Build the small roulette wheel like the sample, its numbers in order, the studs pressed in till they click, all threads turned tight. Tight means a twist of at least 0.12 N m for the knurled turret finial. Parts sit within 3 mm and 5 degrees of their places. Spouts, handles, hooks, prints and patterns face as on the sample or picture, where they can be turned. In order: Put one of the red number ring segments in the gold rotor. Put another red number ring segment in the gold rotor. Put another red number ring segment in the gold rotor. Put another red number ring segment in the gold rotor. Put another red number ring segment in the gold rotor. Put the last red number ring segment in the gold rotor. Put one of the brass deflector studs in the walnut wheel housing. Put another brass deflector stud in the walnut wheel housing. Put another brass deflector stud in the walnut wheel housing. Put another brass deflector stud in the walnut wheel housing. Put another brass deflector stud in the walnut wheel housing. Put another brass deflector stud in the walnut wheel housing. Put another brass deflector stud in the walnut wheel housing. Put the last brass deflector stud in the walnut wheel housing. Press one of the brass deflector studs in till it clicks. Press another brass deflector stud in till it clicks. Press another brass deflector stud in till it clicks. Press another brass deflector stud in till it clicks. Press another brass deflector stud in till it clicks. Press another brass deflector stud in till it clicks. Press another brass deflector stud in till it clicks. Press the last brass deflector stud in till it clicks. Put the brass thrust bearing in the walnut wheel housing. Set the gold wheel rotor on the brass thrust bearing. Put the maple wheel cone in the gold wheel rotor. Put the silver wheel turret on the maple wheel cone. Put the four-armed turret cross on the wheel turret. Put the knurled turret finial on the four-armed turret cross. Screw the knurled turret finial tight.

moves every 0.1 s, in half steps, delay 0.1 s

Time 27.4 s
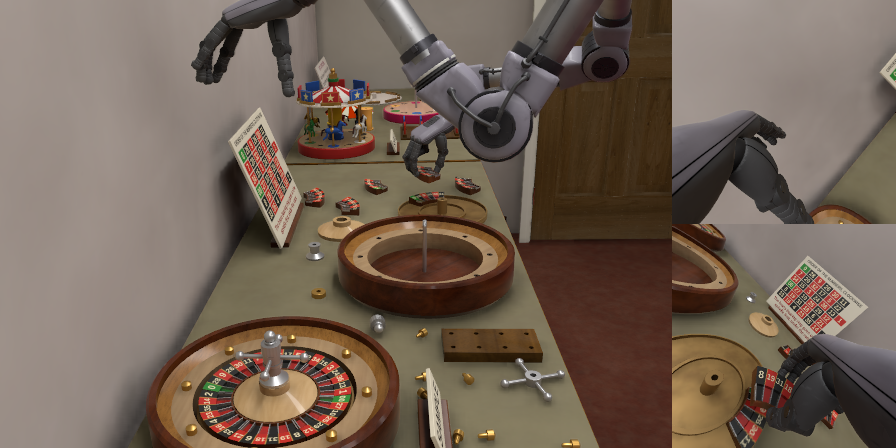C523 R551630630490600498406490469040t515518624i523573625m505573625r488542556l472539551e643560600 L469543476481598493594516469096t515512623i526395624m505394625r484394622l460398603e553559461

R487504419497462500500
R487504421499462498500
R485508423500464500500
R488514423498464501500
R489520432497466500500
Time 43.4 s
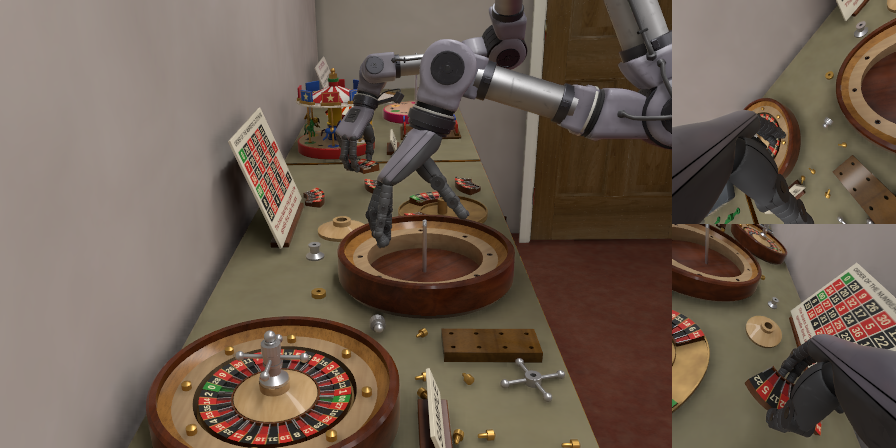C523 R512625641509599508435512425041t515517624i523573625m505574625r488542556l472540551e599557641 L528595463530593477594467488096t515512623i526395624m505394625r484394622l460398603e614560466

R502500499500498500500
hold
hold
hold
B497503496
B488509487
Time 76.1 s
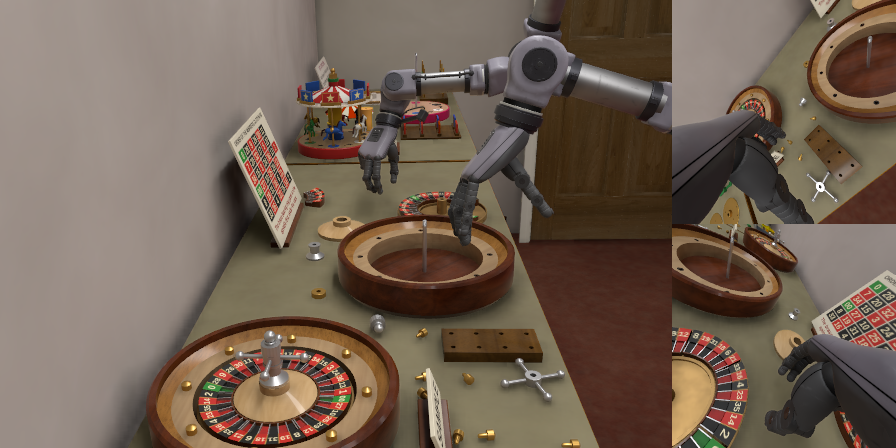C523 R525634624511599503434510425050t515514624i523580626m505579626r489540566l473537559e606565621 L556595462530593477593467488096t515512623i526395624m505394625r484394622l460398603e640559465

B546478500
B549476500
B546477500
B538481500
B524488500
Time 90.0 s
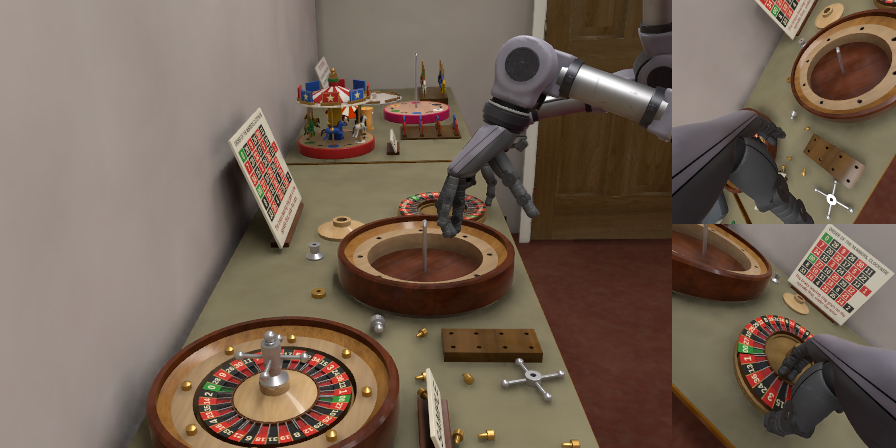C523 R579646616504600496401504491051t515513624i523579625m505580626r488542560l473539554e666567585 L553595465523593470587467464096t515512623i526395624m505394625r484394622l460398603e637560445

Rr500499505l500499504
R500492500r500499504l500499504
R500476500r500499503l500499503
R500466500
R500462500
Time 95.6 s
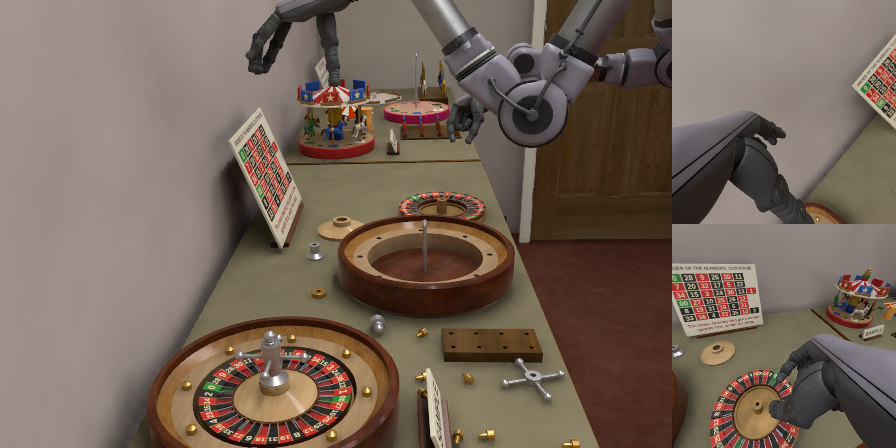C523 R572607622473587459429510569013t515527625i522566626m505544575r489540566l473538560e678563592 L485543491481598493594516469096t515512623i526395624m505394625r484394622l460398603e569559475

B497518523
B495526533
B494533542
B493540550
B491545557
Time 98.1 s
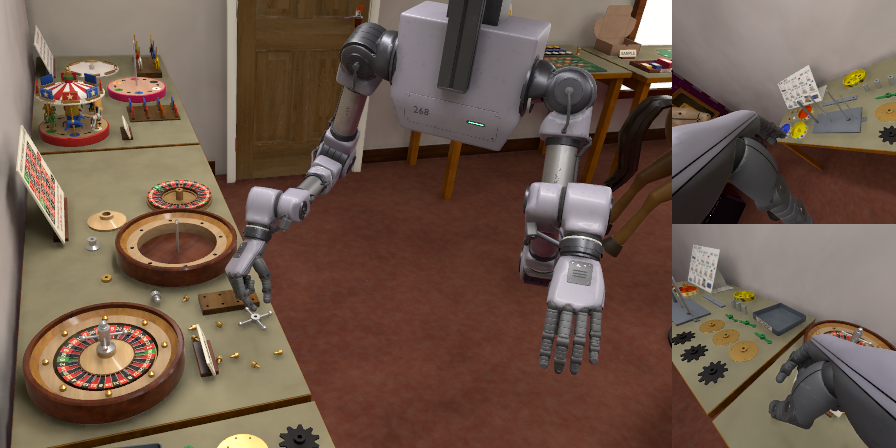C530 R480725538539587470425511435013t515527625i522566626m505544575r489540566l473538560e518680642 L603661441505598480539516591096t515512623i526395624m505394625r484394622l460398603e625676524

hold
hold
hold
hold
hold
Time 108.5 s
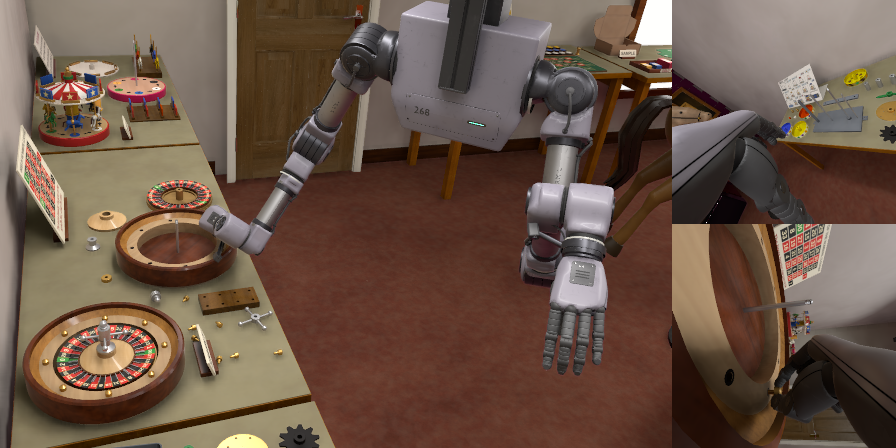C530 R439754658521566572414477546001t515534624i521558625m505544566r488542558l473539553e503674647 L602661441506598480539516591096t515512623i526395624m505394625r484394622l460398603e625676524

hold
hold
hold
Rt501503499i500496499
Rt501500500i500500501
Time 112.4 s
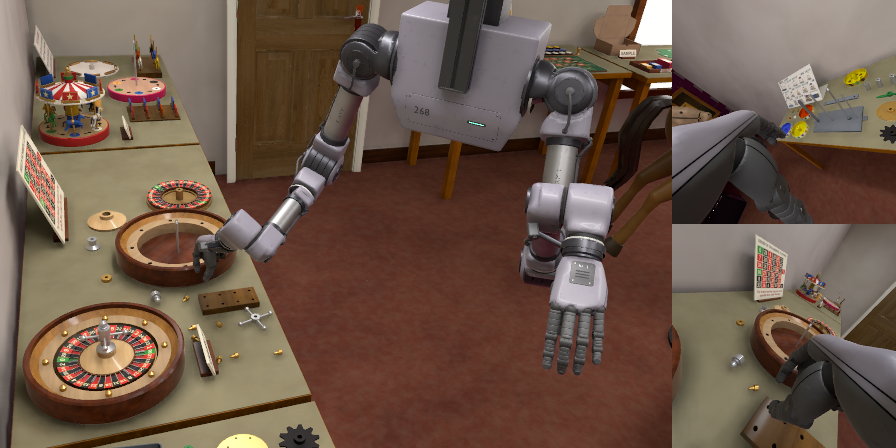C530 R439743584479598493449495586013t515527625i522566626m505543574r489540566l473538560e512683628 L602661441506598480539516591096t515512623i526395624m505394625r484394622l460398603e625676524

R503512422471510519500
R502518429471510519500
R502528441475510518500
R503546461482508513500
R501562482489504506500
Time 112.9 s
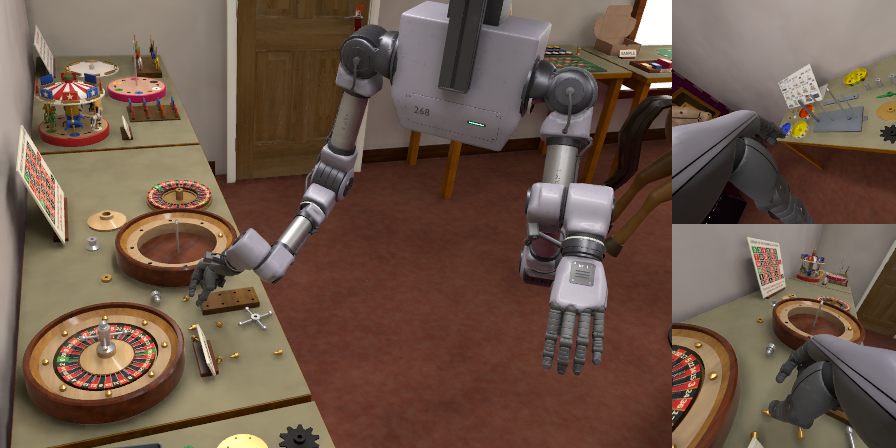C530 R439748565461588474458508590013t515527625i522566626m505543574r489540566l473538560e517686616 L602661441506598480539516591096t515512623i526395624m505394625r484394622l460398603e625676524

R500556498
R500538502498500500500
R500526500
R500518500
R500508500
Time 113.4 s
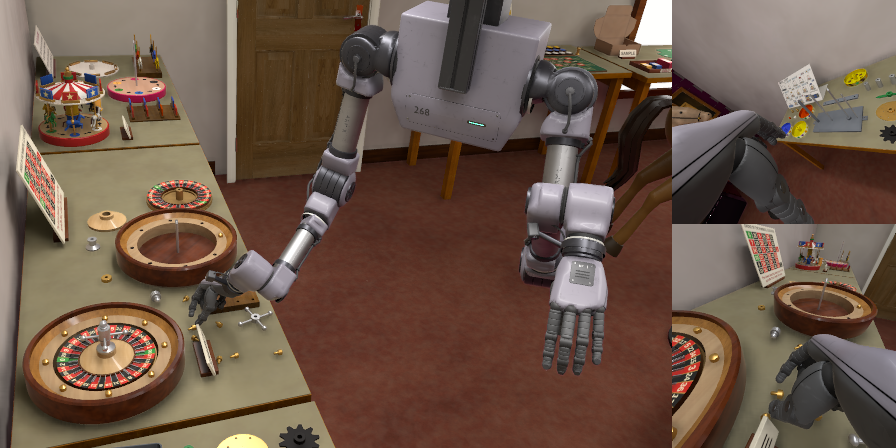C530 R439759564460587471458511590013t515527625i522566626m505543574r489540566l473538560e517686612 L602661441506598480539516591096t515512623i526395624m505394625r484394622l460398603e625676524

hold
hold
hold
hold
R496510511500506500500
R493522519500510500500
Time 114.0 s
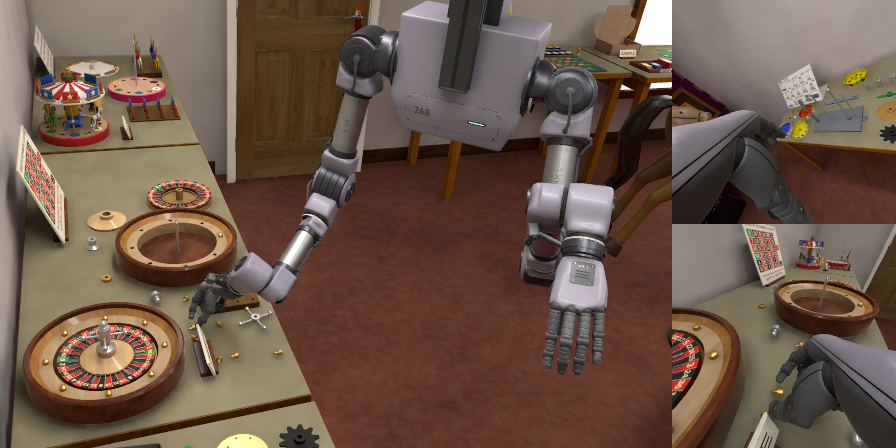C530 R439761565459587472460511591013t515527625i522566626m505543574r489540566l473538560e517686612 L602661441506598480539516591096t515512623i526395624m505394625r484394622l460398603e625676524

R494528515500508500500
R497526509
R498522502
R500516500
hold
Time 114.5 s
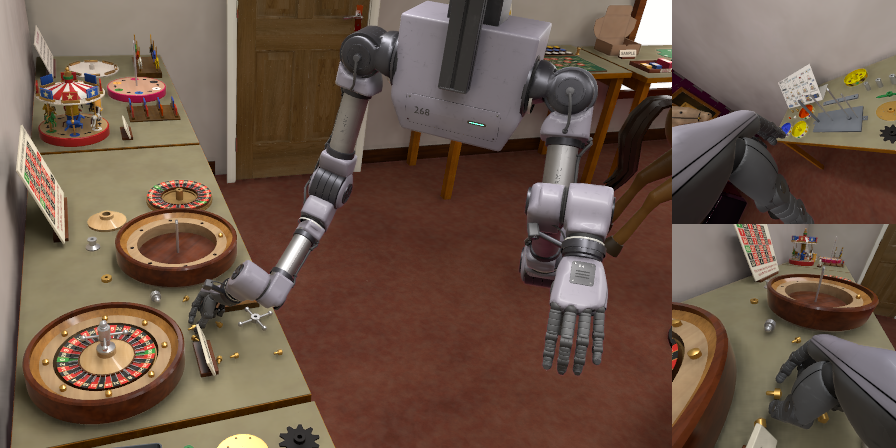C530 R438767567458587473463511592013t515527625i522566626m505543574r489540566l473538560e515685609 L602661441506598480539516591096t515512623i526395624m505394625r484394622l460398603e625676524

R500502500
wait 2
Rt500503500i500498500
Rt500506500i500494500
hold
Rt500506500i500494500
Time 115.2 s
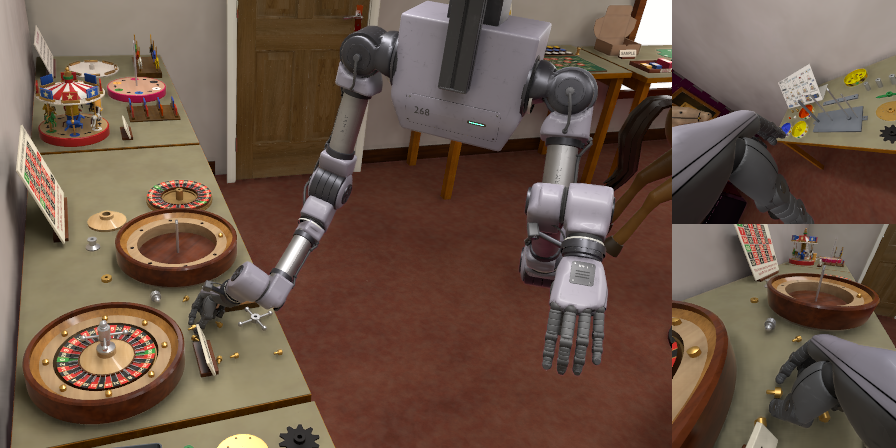C530 R438767567458587473463511592007t515531625i522562626m505543574r489540566l473538560e515685609 L602661441505598480539516591096t515512623i526395624m505394625r484394622l460398603e625676524

Rt500505500i500494500
Rt500505500i500494500
Rt500503499i500496499
Rt500507497i499493497m500500498r500500499l500500499
Rt501512496i499489495m500500497r500500497l500500497
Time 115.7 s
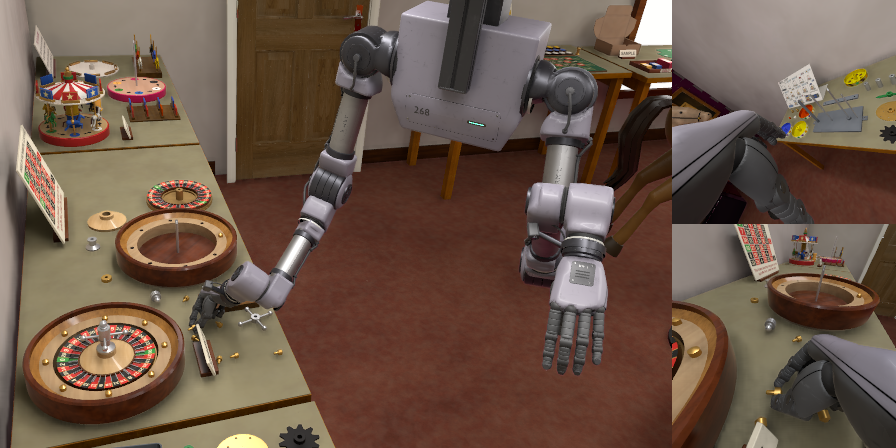C530 R438767567458587473463511592002t515534625i521558626m505543574r489540566l473538560e515685609 L602661441505598480539516591096t515512623i526395624m505394625r484394622l460398603e625676524

Rt501513496i499488495m500500497
Rt502514496m500500497r500500497
Rm500500497r500500497l500500498
Rt503513496m500500497l500500498
Rm500500497r500500497l500500498
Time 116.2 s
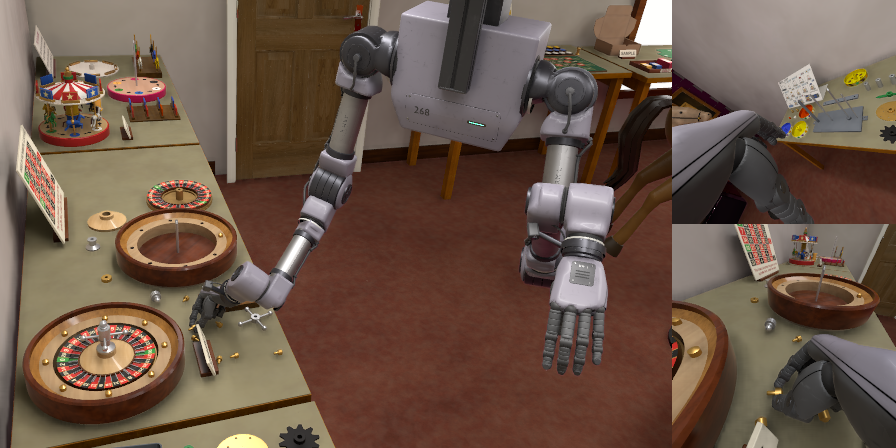C530 R438767567458587473463511592000t514535624i521557626m505544569r489540561l473538556e515685609 L602661441505598480539516591096t515512623i526395624m505394625r484394622l460398603e625676524

Rm500500497l500500498
R500498502m500500497r500501497l500501498
R500480502
R500456500m500500497r500501498l500501498
R497428507504498497500t502509497i499492497m500501498r500501498
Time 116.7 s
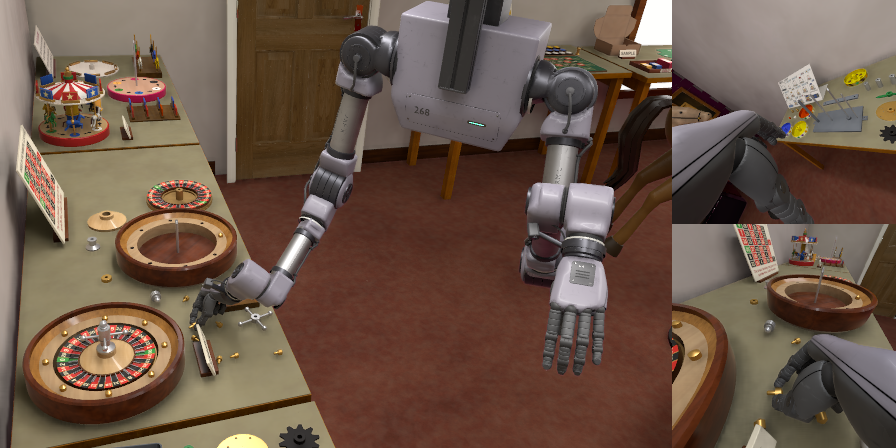C530 R438762567458587473463511592000t514535624i521557626m505544565r488541557l473539553e516686612 L602661441505598480539516591096t515512623i526395624m505394625r484394622l460398603e625676524

R495412519509496494500t502508498i499493498r500501499l500501499
R489418544518494487500t503509497i500492497
R487432569525490482500t503510497i499490496r500501500
R483450588529488479500t503511497i499488496l500501499
R482464596529490477500t503513496i499487495
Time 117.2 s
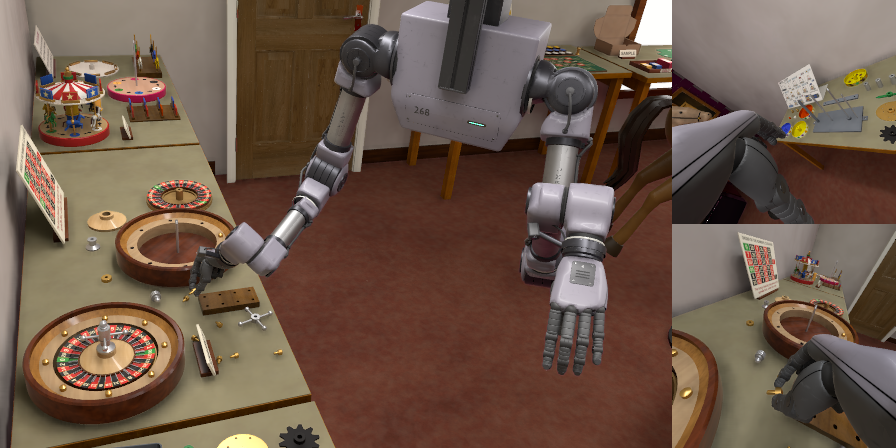C530 R436743581471595486457500590001t515535624i521557626m505545563r488543556l472540551e510683628 L602661441505598480539516591096t515512623i526395624m505394625r484394622l460398603e625676524

R482476598529490477500t503514496
R483480600529488477500m500500499
R481486605531488477500t503512496i499489495
R480488607531490477500t503510497i499490496
R482492607529490477500t502509497i499491497
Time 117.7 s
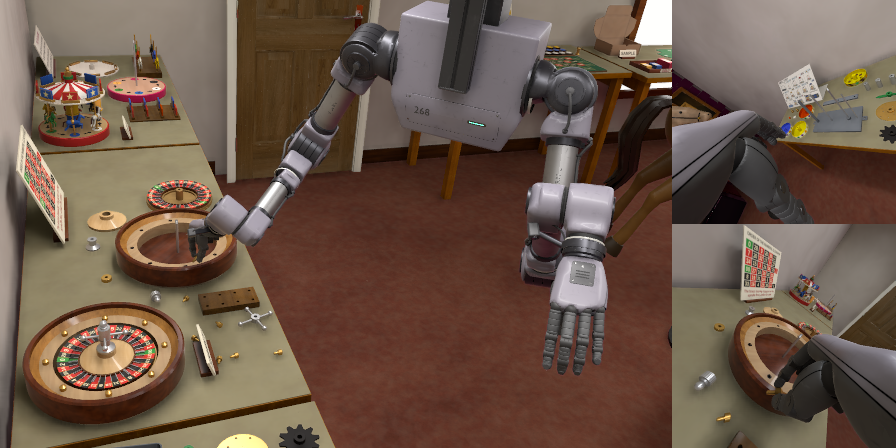C530 R432739610492599511447487584001t515535624i521557626m505545562r488543556l472540551e497673646 L602661441505598481539516591096t515512623i526395624m505394625r484394622l460398603e625676524

R483494604529490479500t502508498i499492498m500500501l500500501
R483496604529488479500t502506498i499493498m500500502r500499501l500499501
R483500602527488477500t502507498i499492497l500499502
R482502607529490477500l500499501
R483504604529490479500t502509498i499492497
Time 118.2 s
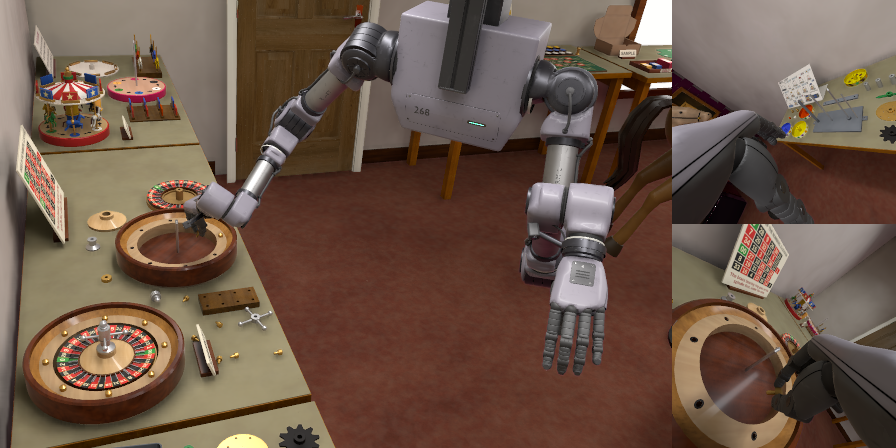C530 R428738639510593536435479573001t515534624i521557626m505545564r488542557l472540552e489661658 L602661441505598481539516591096t515512623i526395624m505394625r484394622l460398603e625676524

R483506604529488477500t502511497i499490496r500501500l500500499
R485510602529488477500t503512497i499489496m500500499r500501499l500501499
R484514596529488479500t503513496i499488495
R487522591529488479500t503514495i499487494
R489530577525490482500l500500499
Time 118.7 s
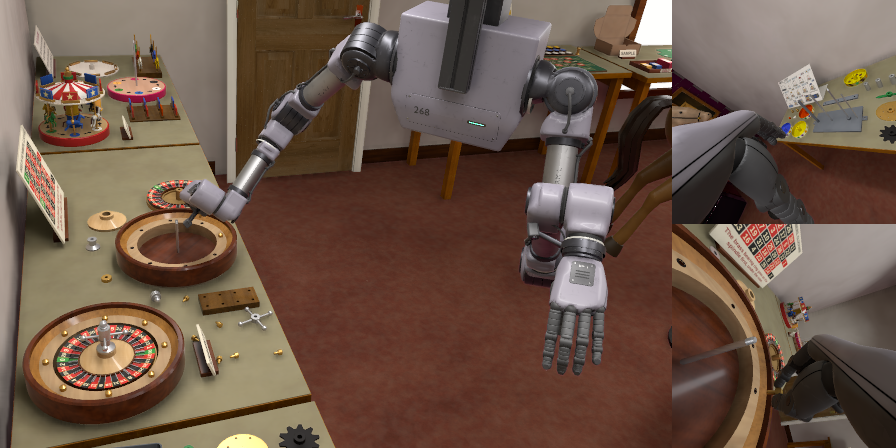C530 R424741666523577560423476560000t515535625i521557625m505545563r488543556l472540551e488660658 L602661441505598480539516591096t515512623i526395624m505394625r484394622l460398603e625676524

R490538563524490484500i499487495
R496540535514492489500
R500540512507496495500
R500530500
R499520496
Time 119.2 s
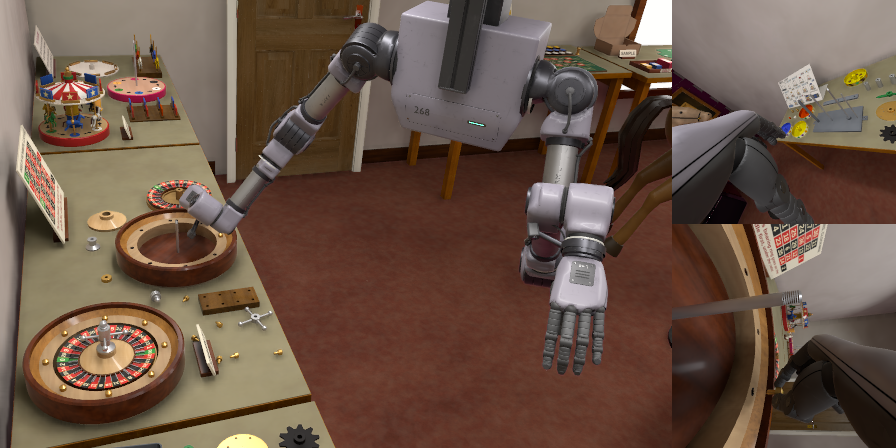C530 R423749676527566570419477553000t515536624i521557626m505545563r488543556l472540551e490669647 L602661441506598480539516591096t515512623i526395624m505394625r484394622l460398603e625676524

R500510498
hold
R500500500
hold
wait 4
R500504498
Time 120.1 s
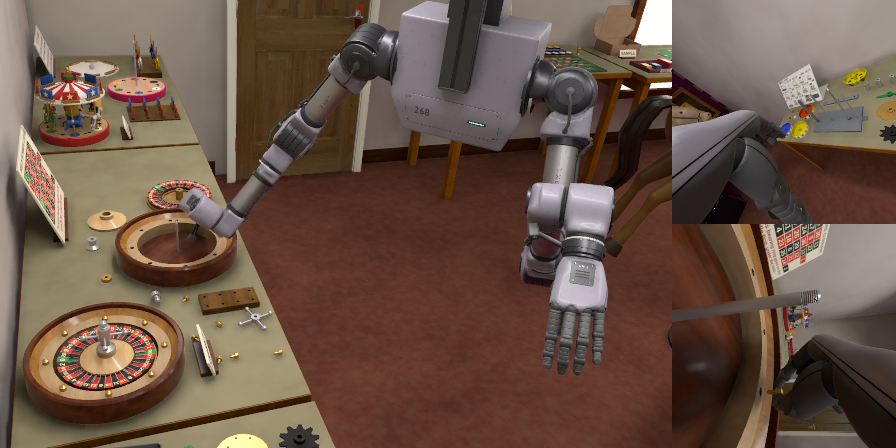C530 R423751676526567570419476553000t515536624i521557626m505545563r488543556l472540551e490670645 L602661441505598480539516591096t515512623i526395624m505394625r484394622l460398603e625676524

R497510496
R497512496
R500510498
R500506502
R500506502
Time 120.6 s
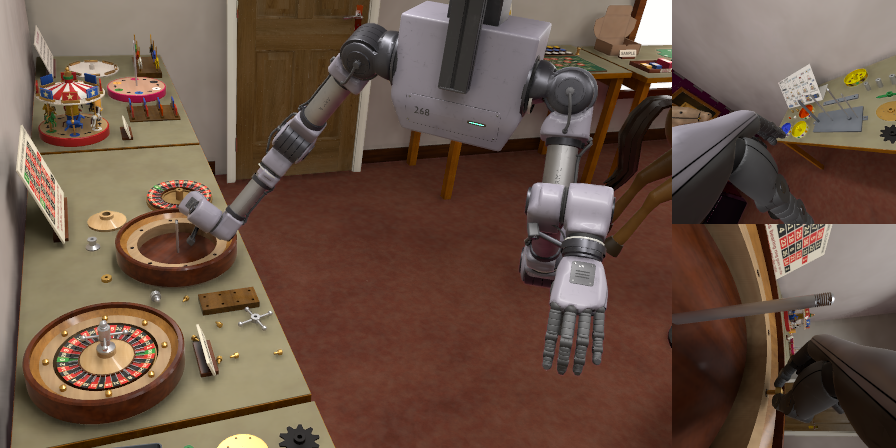C530 R423753675526567570419476553000t515536624i521557626m505545563r488543556l472540551e490671641 L602661441506598480539516591096t515512623i526395624m505394625r484394622l460398603e625676524

hold
R500502500t504511497i499488495m500501499
R500502500t504507498i499492497
R498504498t503506499i499493498m500500501r500500501l500500501
R497506496m500499502r500499501l500499502
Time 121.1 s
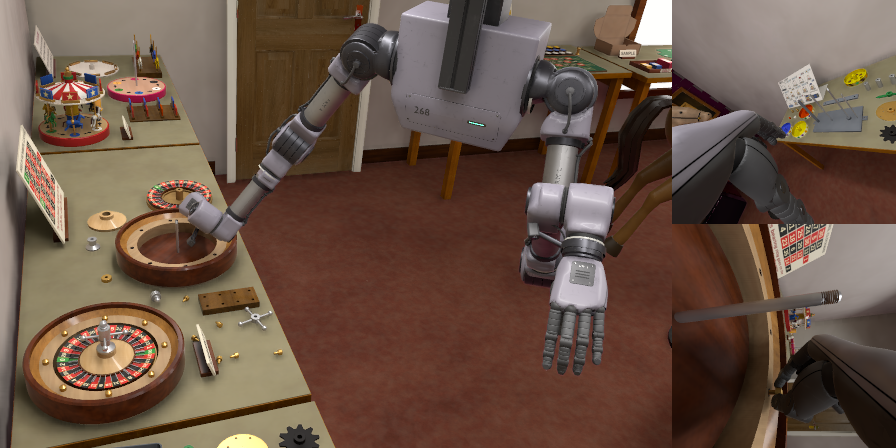C530 R422754675526567570419476553002t516534625i521557626m505545563r488543556l472540551e490672640 L602661441506598480539516591096t515512623i526395624m505394625r484394622l460398603e625676524

Rr500499502
R500502498m500499502
hold
Rt503508497m500500501
Rt503509497i499492497
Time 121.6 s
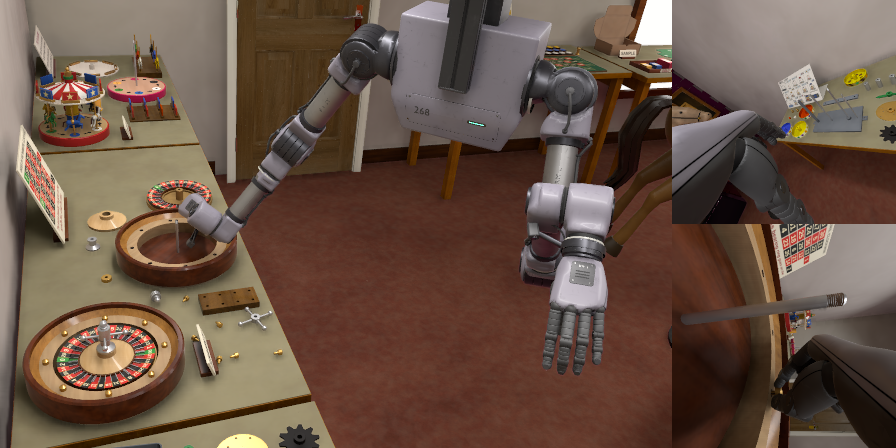C530 R422754675526567570419476553001t515534625i521557626m505544566r488542558l472539552e490672639 L602661441505598480539516591096t515512623i526395624m505394625r484394622l460398603e625676524

Rt502508498i499493498m500500499
Rt501502500i500498499
Rt500499500i500501500m500499500
Rt500499500m500500501
Rt500499500i500501500
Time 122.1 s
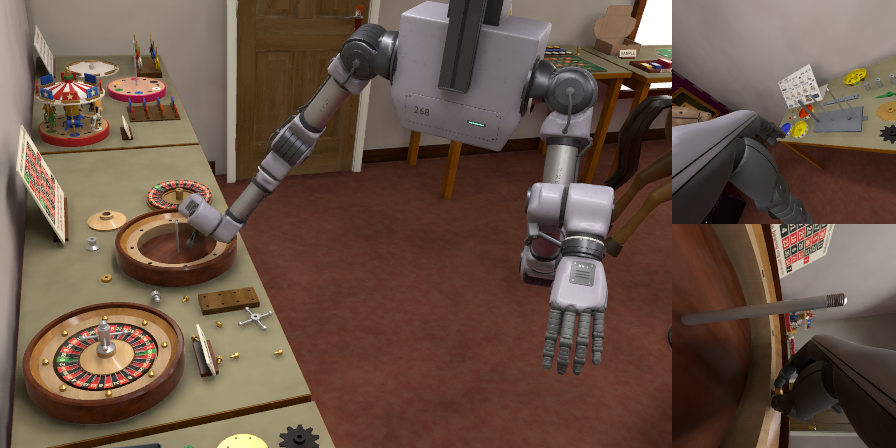C530 R422755675526567570419476553002t514534625i521559626m505543565r488542558l472539552e490672639 L602661441505598480539516591096t515512623i526395624m505394625r484394622l460398603e625676524

Rt500498500
Rt501496500i500503500
Rt501493500i501505500m500500502r500499502l500499502
Rt501493500m500500505r500499505l500499504
R500502500m500500506r500499505l500499505
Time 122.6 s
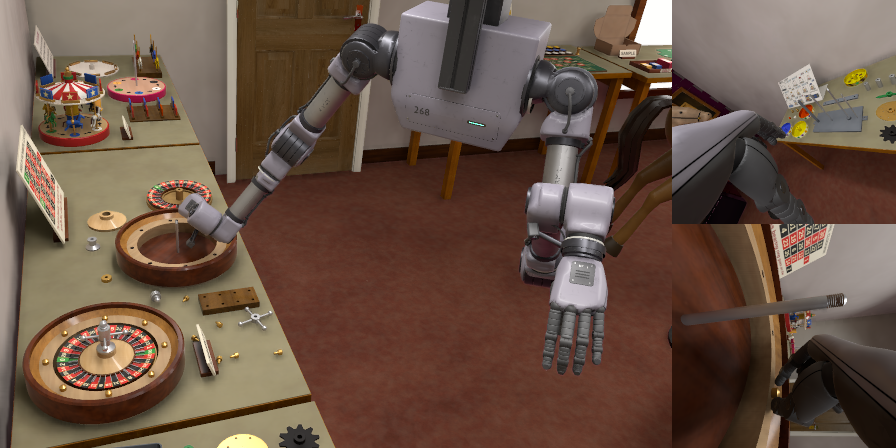C530 R422754675526567570419476553009t514530624i522563626m505544568r488541560l473538554e490672639 L602661441505598480539516591096t515512623i526395624m505394625r484394622l460398603e625676524

Rm500500505r500499505l500499504
Rt502496500m500500503l500500503
Rm500500502r500500502l500500502
Rt502497501r500500501
hold
Rt503498501
Rt503498501 Lm500507500r500502500
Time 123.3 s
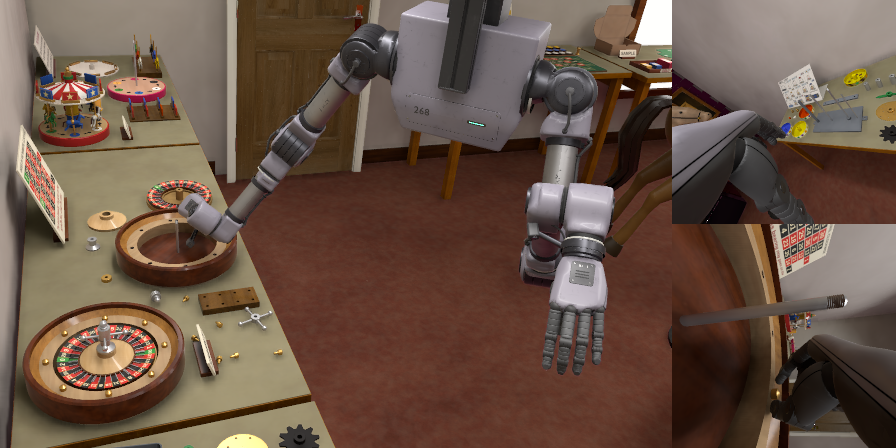C530 R422754675526567570418476553011t514528624i522564626m505544574r489540566l473538559e490672638 L602661441505598480539516591096t515512623i526395624m505394625r484394622l460398603e625676524

Lm500533494r502520501l502508504
Lm500555473r504552487l508536505
Li500501500m500551457r505562457l512560485
Rt504498501 Lm500528461r503542447l510553458
R502502500500500500500 Lm500509478r500514460l505527455
